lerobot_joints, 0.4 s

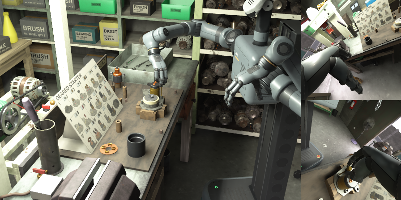R joints 55 75 -42 114 123 -75 -55, 480 -152 966, -1 5 -100, -23 97 5, 19, tips 17 29 123, 25 64 124, 6 64 124, -13 40 66. L joints -40 66 101 139 114 -107 23, 248 422 1176, 0 1 -100, -100 0 0, 96, tips 17 13 122, 29 -106 123, 6 -107 125, -18 -107 121. Torso joints 589. Base. Camera 676 1584 1848, -7 -87 -49, -100 8 -1
{"right_j1.pos": 54.8, "right_j2.pos": 75.1, "right_j3.pos": -42.4, "right_j4.pos": 114.3, "right_j5.pos": 123.4, "right_j6.pos": -74.8, "right_j7.pos": -55.0, "right_grip.pos": 20, "right_thumb_x.pos": 17.2, "right_thumb_y.pos": 28.7, "right_thumb_z.pos": 123.1, "right_index_x.pos": 25.1, "right_index_y.pos": 64.3, "right_index_z.pos": 124.3, "right_middle_x.pos": 5.6, "right_middle_y.pos": 64.4, "right_middle_z.pos": 124.3, "right_ring_x.pos": -13.1, "right_ring_y.pos": 40.0, "right_ring_z.pos": 66.4, "left_j1.pos": -39.5, "left_j2.pos": 65.5, "left_j3.pos": 100.6, "left_j4.pos": 139.3, "left_j5.pos": 113.7, "left_j6.pos": -106.7, "left_j7.pos": 23.1, "left_grip.pos": 100, "left_thumb_x.pos": 16.9, "left_thumb_y.pos": 12.7, "left_thumb_z.pos": 122.0, "left_index_x.pos": 29.1, "left_index_y.pos": -106.0, "left_index_z.pos": 123.5, "left_middle_x.pos": 5.6, "left_middle_y.pos": -106.9, "left_middle_z.pos": 124.6, "left_ring_x.pos": -18.0, "left_ring_y.pos": -107.0, "left_ring_z.pos": 121.0, "t1.pos": 589.0, "forward.pos": 0.0, "left.pos": 0.0, "turn_left.pos": 0.0}

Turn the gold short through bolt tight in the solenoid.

{"right_j1.pos": 60.9, "right_j2.pos": 64.0, "right_j3.pos": -44.9, "right_j4.pos": 102.8, "right_j5.pos": 126.0, "right_j6.pos": -95.3, "right_j7.pos": -76.0, "right_grip.pos": 20, "right_thumb_x.pos": 16.8, "right_thumb_y.pos": 29.2, "right_thumb_z.pos": 123.1, "right_index_x.pos": 25.0, "right_index_y.pos": 64.2, "right_index_z.pos": 124.3, "right_middle_x.pos": 5.6, "right_middle_y.pos": 63.8, "right_middle_z.pos": 124.3, "right_ring_x.pos": -13.2, "right_ring_y.pos": 40.0, "right_ring_z.pos": 66.5, "left_j1.pos": -39.5, "left_j2.pos": 65.7, "left_j3.pos": 100.8, "left_j4.pos": 139.2, "left_j5.pos": 113.9, "left_j6.pos": -106.9, "left_j7.pos": 23.2, "left_grip.pos": 100, "left_thumb_x.pos": 16.9, "left_thumb_y.pos": 12.7, "left_thumb_z.pos": 122.0, "left_index_x.pos": 29.1, "left_index_y.pos": -106.0, "left_index_z.pos": 123.5, "left_middle_x.pos": 5.6, "left_middle_y.pos": -106.9, "left_middle_z.pos": 124.6, "left_ring_x.pos": -18.0, "left_ring_y.pos": -107.0, "left_ring_z.pos": 121.0, "t1.pos": 588.0, "forward.pos": 0.0, "left.pos": 0.0, "turn_left.pos": 0.0}
